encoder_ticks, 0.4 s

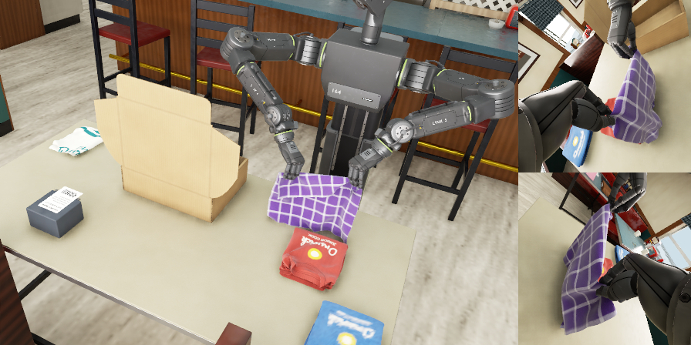R joints 105 40 -125 109 78 -23 13, 508 -74 189, 10 0 -100, 47 88 5, 0, tips 12 35 105, 18 43 106, 3 41 105, -10 38 102, -24 40 92. L joints 112 50 -124 117 73 -32 28, 506 122 241, 9 0 -100, -67 74 -6, 0, tips 14 -31 105, 17 -41 105, 2 -41 105, -10 -38 102, -23 -40 92. Torso joints 787. Base. Camera 1671 240 1031, -77 -28 -58, -40 91 9
3242,2499,623,3288,2940,1782,2193,0,12,35,105,18,43,106,3,41,105,-10,38,102,-24,40,92,3324,2614,639,3376,2877,1682,2364,0,14,-31,105,17,-41,105,2,-41,105,-10,-38,102,-23,-40,92,787,0,0,2048

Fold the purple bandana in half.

3157,2550,664,3384,2664,1730,2397,0,16,60,93,16,27,99,4,35,102,-10,39,102,-23,41,92,3251,2670,664,3484,2647,1638,2542,0,15,-55,94,16,-27,99,4,-34,102,-10,-38,102,-23,-40,92,787,0,0,2048
